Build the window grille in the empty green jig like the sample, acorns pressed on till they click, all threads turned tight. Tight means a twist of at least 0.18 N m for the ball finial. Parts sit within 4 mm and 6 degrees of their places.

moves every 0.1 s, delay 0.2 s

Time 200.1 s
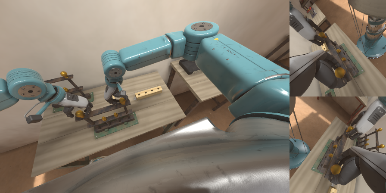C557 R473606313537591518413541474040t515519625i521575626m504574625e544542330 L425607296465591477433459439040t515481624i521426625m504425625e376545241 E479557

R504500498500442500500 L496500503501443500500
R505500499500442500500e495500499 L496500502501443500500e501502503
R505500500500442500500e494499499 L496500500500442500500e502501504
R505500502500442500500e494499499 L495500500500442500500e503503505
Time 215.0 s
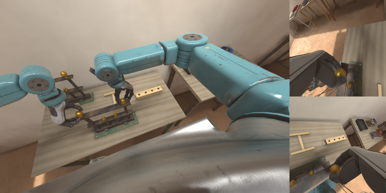C557 R474607315474591468568541561027t515523624i521565625m504565625e539549328 L423607295521591534536460584027t515476624i521434625m504435625e378541248 E479557

L500500500
Lt499490498
hold
hold
hold
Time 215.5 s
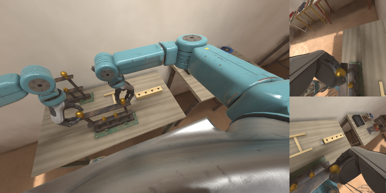C557 R474607315473591469570541559028t515522625i521565625m504565625e539549328 L423607295523591534538460583027t515476624i521434625m504435625e378541248 E479557

R500501500
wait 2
R500501500500498500500t501506499i500496499m500498500 L500500500500498500500t499493498i500505499m500502499
R499501500500495500500t500502500i500499500m500499500 L500500500500495500500t500498500i500502500m500501500
R499501500500487500500t500499500i500501500m500501500 L501500499500487500500t500501500i500499500m500499500
R498501500500477500500t500499500i500502500m500502500 L502500499501477500500t500501500i500499500m500499500
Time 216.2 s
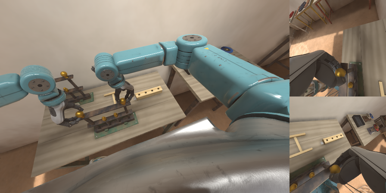C557 R474607315474591468569541560028t516522625i521565625m504565625e539549328 L423607295522591534536460584027t515476624i521434625m504434625e378541248 E479557

R496500501500462500500t500498500i500502500m500503500e501490502 L503500499501462500500t501502500i500498500m500498500
R495500501500450500500t500497500i500503500m500503500e502488502 L504500499500450500500t501502500i500497500m500497500
R495499500500444500500t500495500i500507500m500507500e504489502 L505500499500444500500t501505500i500493500m500493500
R496500499500442500500t500498500e505492502 L505500500500442500500t500503500
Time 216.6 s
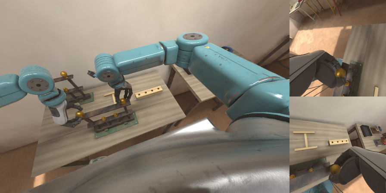C557 R473607315489591460538541583032t516520625i521567626m504567625e539546329 L424607295506591541499459591031t515478624i522432625m504433625e378542246 E479557

R496500498500442501500t499500500i500505500m500505500e507491503 L505500501500442500500t500501500
R496500497500442501500 L504500502500443499500
R497499496500442501500t500502500 L503500503500443499500m500499500
R498500495500443500500 L503500503500442500500e497500493
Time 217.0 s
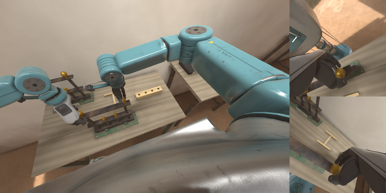C557 R472607314522591465464541584041t515518625i521574626m504574625e542542330 L424607294473591532432459560040t515481624i522426625m504426625e377544244 E479557

R499500495500443500500 L503500504500442500500
R500500496500442500500 L501500505500442500500
R501500496500442500500e503498501 L500500505500442499500
R502500496500442500500e503497501 L499500504500442500500
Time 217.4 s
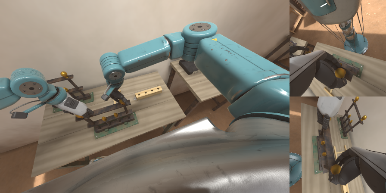C557 R472607314541591493414541530040t515519625i521574626m504574625e543542330 L425607295459591502409459490040t515481624i522426625m504426625e376544242 E479557

R503500496500442501500 L499500504500443500500
R504500496500443500500 L498500504500443500500e500499500
R504500497500443500500 L497500504500442500500e500500501
R504500499500442500500 L496500503501442500500e501501502
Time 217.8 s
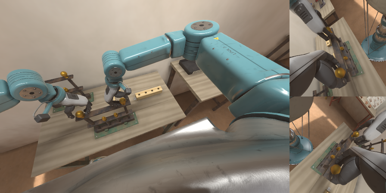C557 R473607313532591525420540456040t515519625i521574626m504574625e544542330 L425607296471591471446459426040t515481624i522426625m504426625e376545241 E479557

R504500500500442500500 L496500501501442500500
R505500500501442500500 L496500501500442500500
R505500501500442500500 L495500500500442500500
R504500502500442500500e493498499 L495500499500442500500e503504505
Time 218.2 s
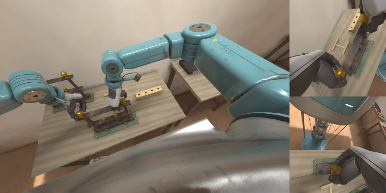C557 R474607313503591541478540411040t515519625i521574626m504574625e542543330 L424607296502591459519459411040t515481624i522426625m504426625e377546242 E479557

R503500503500442500500e493496499 L496500498500442500500e503503506
R503500504500442500500 L496500497500442500500e504505506
R502501505500442500500 L497500496500443500500e504507505
R501500505501444500500 L498500496500445501500e503507504
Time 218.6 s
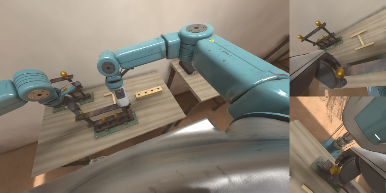C557 R474607314472591529552540425040t515519625i521574626m504574625e539542329 L424607296532591474579459455040t515481624i522426625m504426625e378548244 E479557

R500500504501454500500 L499500497500454501500e503506504
R500500502500467500500 L500500498500466500500
R500500501500482500500 L500500499500481500500
R500500500
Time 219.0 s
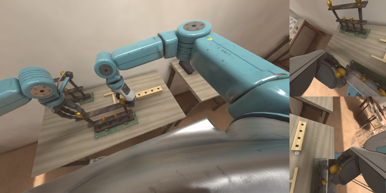C557 R474607314459591504589541478040t515519625i521574626m504574625e537540329 L423607296541591502590460518040t515481624i522426625m504426625e379551246 E479557

R500500500500499500500
hold
hold
Rt500506500i500494500m500495500 Lt500494500i500505500m500505500
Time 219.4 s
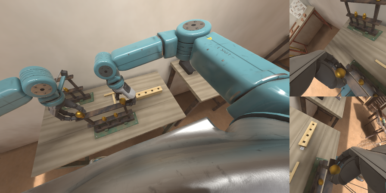C557 R474607314459591499591540488040t515519625i521574626m504574625e537540329 L423607296540591506587460528040t515481624i522426625m504426625e379551246 E479557

hold
Rt500506500i500494500m500495500 Li500505500m500505500
Rt500500499i500494500m500495500 Lt500501500i500505500m500505500
Ri500494500m500495500 Lt500501500i500505500m500505500
Ri500499500m500495500 Li500505500m500505500
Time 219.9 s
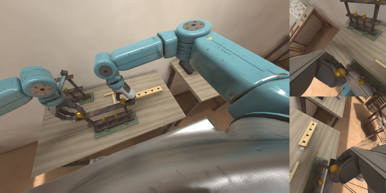C557 R474607314459591499591541487030t515523625i521568626m504568625e537540329 L423607296541591506587459528031t515477625i521432626m504431625e379551246 E479557

Rm500495500 Li500501500m500502500
Rm500495500 Lt500495499i499502499
Rt500502500i500496499m500499499 Lt501490498i499505498m500501499
Rt500507500i500493499m501499499 Lt501488498i499507498m500502499
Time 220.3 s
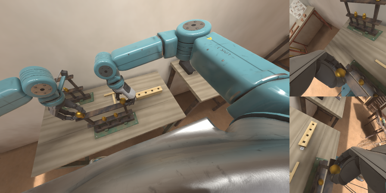C557 R474607314459591499591540487029t515521624i521566626m504563626e537540329 L423607296541591506587460528028t515477624i521434625m504434626e379551246 E479557

Rt500510498i500492498m501499498 Lt501489498m500503498
Rt500508499i500495499 L500500499i500508498m500504499
R500500499500506500500t500509498i500494498m500497499 L500500500500506500500
R500500498500518500500t500508499 L500500501500518500500
R500500497500533500500 L500500503500533500500
R499500496500547500500e505503501 L501500504500547500500
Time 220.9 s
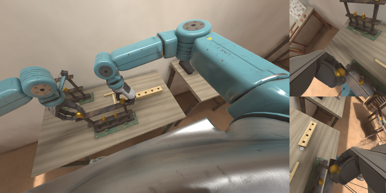C557 R474607314459591502590540482026t515523624i522565625m504564625e538541329 L423607296541591503589459522027t516476624i521435625m504435625e379551245 E479557

R498500496500556500500e506502501 L503500504500556500500e496491496
R498500496500559500500t503509498i499494499e507502502 L504500504500559500500e496491495
R497500496500559500500t503510498e508503502 L504500503500559500500e496493494
R496500497500559500500t503509498e508502502 L505500502500559500500t499489498e496494493
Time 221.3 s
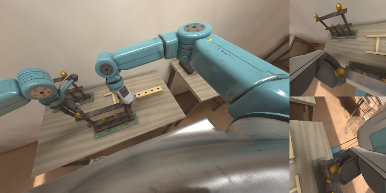C557 R474607314470591528557541429026t514523624i522564625m504564625e539542329 L424607296533591476582459460026t516476624i521435625m504435625e378548244 E479557

R496500498499560500500i499493498e507500502 L505500501500560500500e496495493
R496500499499560500500i499494498 L505500500500560499500e496496493
R496500500500559500500i499493498 L505500498500559499500e497496494
R495500501500559500500t503511498m500496499 L504500497500559500500e498496496
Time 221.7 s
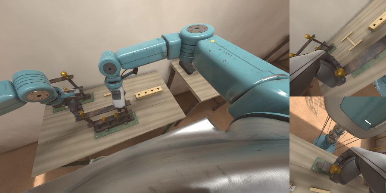C557 R474607313501591541483541410026t515523624i521564626m504564625e542542330 L425607296504591459524459412026t515476624i521435625m504435625e376546242 E479557

R496500502500560500500t503512498i500492498 L503500497500560500500e498497497
R497500503500560500500 L503500496500560500500
R497500504500559500500 L502500495500559500500
R498500504500559500500 L501500495500559500500
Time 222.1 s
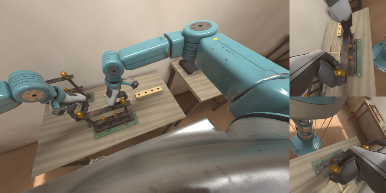C557 R473607313532591526421541454026t515523624i521564626m504563625e543541330 L425607296472591470449459425026t515476624i521435625m504435625e376544241 E479557

R499500504500553500500t502510498i499493498m500497499 L500500496500553500500
R500500503500542501500t502508498 L500500497500542500500e501498503
R500500502500527501500 L500500498500527500500
R500500501500513500500i500494498 L500500499500513500500
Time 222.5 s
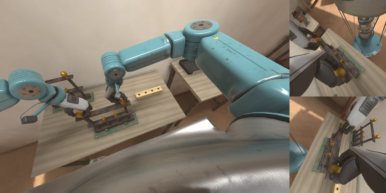C557 R472607314541591496412541524026t515523624i521564626m504563625e543541330 L425607295459591499410459483026t515476625i521435625m504435625e376544242 E479557

Ri500494499m500498499
Rt502509499
hold
Rt502511498i499492498m500497499 Lt499486497i499509498m501505498
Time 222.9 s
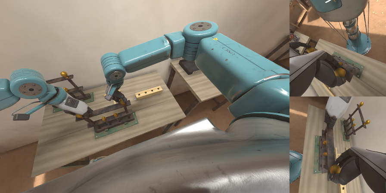C557 R472608314539591489417540539026t516523624i522564626m504563625e543541330 L425607295459591507409459499026t515476625i521435625m503435625e376544242 E479557

R500500500500503500500t502518496i499488496m501495498 L500500500500503500500t500477493i499515495m501508497
R500500500500506500500t503523494i499484495m501493498 L500500500500506500500t502469489i499520493m501510496
R500500500500510500500 L500500499500510500500
R501500501500513500500t503524493m500492497 L500500499499513500500t502469489i499521493m501512496
R501500501500515500500i498484494 L500500499499515500500
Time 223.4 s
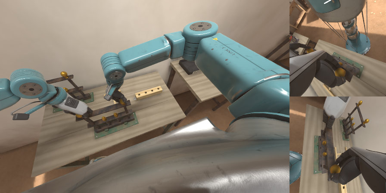C557 R472608314538591487419540543025t515524624i522564626m504563625e543541330 L425607295460591509409459504025t515475624i521435625m504435625e376544242 E479557

R501500501500515500500 L499500499500515500500
R500500501500515500500 L499500498500515500500
R500500501500515499500 L499500498500515500500
R501500501500515499500e497497500 L499500499500515500500e501496503
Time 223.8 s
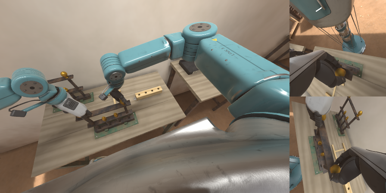C557 R472608314534591479430540559024t515524624i521564626m504563625e543542330 L425607295462591517412459524025t514475624i522436626m505435625e376544243 E479557

R501500501500515500500 L499500499500515500500
R501499501500515500500 L499500499500515500500t503468488i498520492m500511495
R501499501500515500500t504525492i500483494m501492497 L499500499500515500500
R501500501500515500500t504528491i500481493m501491496 L499500500499515500500
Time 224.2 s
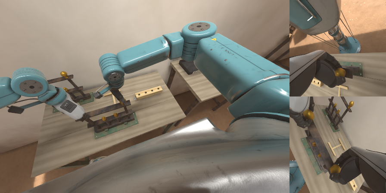C557 R472607314529591471445540573024t515524624i520564626m503563625e542542330 L424607294467591525419459542025t514475624i522436626m505435625e377543243 E479557

R501500501500515500500t504530490i499479492m501490496 L500500500499515500500
R501500500500515500500t505531489i498478492m501489496 L500500500500515500500
R501500500500515500500t504525492i498482494m500491497 L499500499500515500500
R501500500500515500500t504524493i499483494 L499500499500515500500
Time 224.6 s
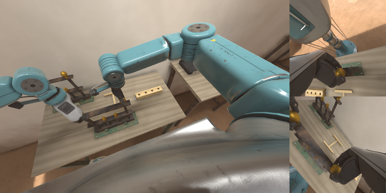C557 R473607315522591466462540583024t515524624i521564626m504563625e542543330 L424607294473591531430460559025t515475624i521436626m504435625e377543244 E479557

R501500501500515499500t504527491i499480493 L499500499500515500500
R501500501500515499500t504530490i499478492m501490496 L499500499500515500500
R501500500500515500500t505531488i499477491m501489495 L499500500500515500500
R501499500500515500500e499498500 L499500500500515500500
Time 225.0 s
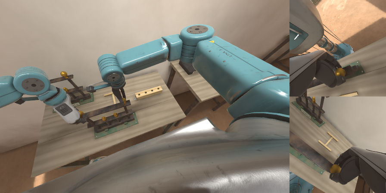C557 R473607315514591462481540590024t515524624i520564626m503563626e541544330 L424607294481591536445459573025t515475624i521436626m504435625e377544245 E479557

R502499500500514500500t505531489 L499500500500515500500
R501500500500514500500 L499500500500515500500
R501500500500515500500 L499500500500515501500
R502499500499516499500 L499500500500515501500e501496503
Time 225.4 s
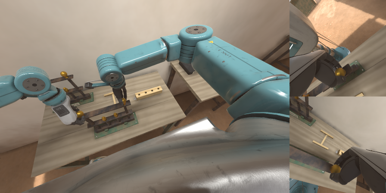C557 R473607315506591460500540592024t515524624i520564626m503563625e541544329 L424607294489591540461459583025t516475624i521435626m504435625e378543245 E479557

R502499500499515499500 L499500500500514500500
R501500500500511499500 L499500500499511500500
R501499500500507500500 L499500499499508500500t499470489i499522492
R502499500500506500500 L500500499500506500500
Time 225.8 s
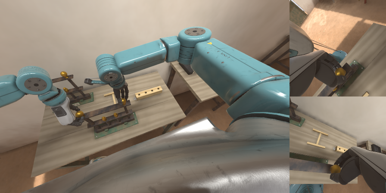C557 R473607315497591459520541589024t513524624i520564626m503563625e540545329 L424607294497591541479459589024t518474624i521435626m504435625e378543246 E479557

R501500500500506500500 L499500500500505500500
R501499500500505499500 L499500500500505500500t497470489
R501499500499505499500 L500500500500506501500
R501499500499506499500 L500500500500506501500
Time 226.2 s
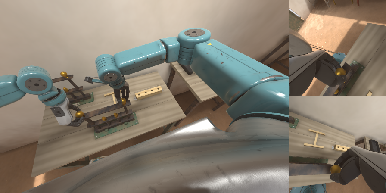C557 R473608315494591460527540588024t513524624i520564626m503563625e540545329 L424607294501591541486460590024t518474624i520435626m504436625e378543246 E479557

R502499500500506500500t509532489 L500500500500506500500
R502499500500505500500 L499500500500506500500t495470489
R502499500500505500500 L499500500500506500500
R501499500499506499500 L500500500500505500500
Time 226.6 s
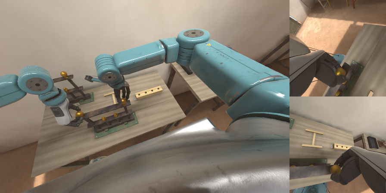C557 R473608315491591460533540585024t512524624i520564626m503563625e540546329 L424607294504591541493459591024t518474624i520435626m504436625e378542246 E479557

R501499500499506499500 L500500500500505500500
R500500500500498500500 L500500500500499500500
R500500500501496501500 Lt494470489
hold
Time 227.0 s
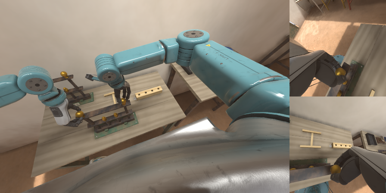C557 R473608315489591461538541583024t512524624i520564626m503563625e540546329 L424607294506591541498459591024t518474624i520435626m504436625e378543246 E479557

hold
Rt510532488m501489496
R500500500499501499500 Lt493470489
R500500500499503498500
R501500499499504498500
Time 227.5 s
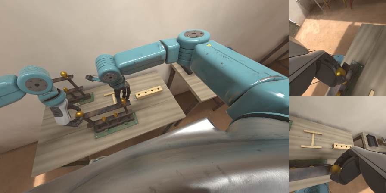C557 R473608315489591461534540585024t513524624i520564626m503563625e540546329 L424607294505591541495459591024t518474624i520435626m504435625e378543246 E479557

R500500500500499500500 L500500500500500500500
hold
hold
R500500500500501500500 Lt492470489
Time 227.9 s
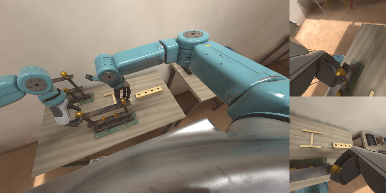C557 R473608315490591460535540585024t513524624i520564626m503563625e540546329 L423607294505591541494459591025t517475624i520435626m504435625e378543246 E479557

hold
Rt508525493i500483494m501492497 Lt496477493i500517494m501508497
Rt503509498i500494498m500497499 Lt498492498i500506498m500503499
Rt500499500i500501500m500501500 Lt501500500i500499500m500499500
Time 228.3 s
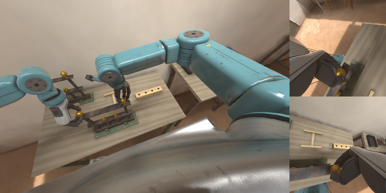C557 R473608315490591461534540585024t513524624i520564626m503563625e540546329 L423607294504591541494459591025t516475624i520435626m504435625e378543246 E479557

Rt500499500m500501500 Lt500501500i500499500
Rt500499500i499502500m500502500 Lt500502500i500498500m500498500
Rt501498500i499502500m500502500 Lt499502500i500498500m500498500
Rt501496500i500507500m500507500 Lt499505500i500494500m500494500
Rt502493500i500511499m501511500 Lt498507500i500492500m501491500
Rt502496500i501509499m501509500 Lt498504500i501494500m501493500
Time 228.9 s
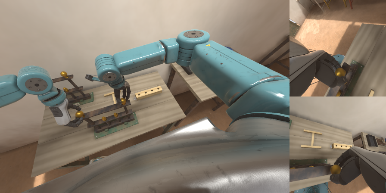C557 R473608315490591461535540585031t513521624i520567626m503566626e539546329 L424607295505591541495459591031t517478625i520431626m503432626e378543246 E479557

Rt501499500i501504500
Ri501500500 Lt499499500
Rt500502500
hold
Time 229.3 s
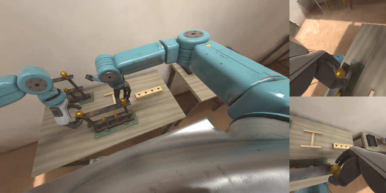C557 R473608315490591461535540584043t515518624i521575625m504576626e539546329 L424607295505591541495459591043t515482625i521424626m504425626e378543246 E479557

hold
Rt500494500i500506500m500506499 Lt500505500i500495500m500495500
R500499501t500489500i500511500m500511499 L500499499t500510500i500490500m500490500
R500497501t500484500i500515500m500515500 L500498499t500515500i500485500m500485500
R501497501 L500496499t500513500
R501496501 L500495498
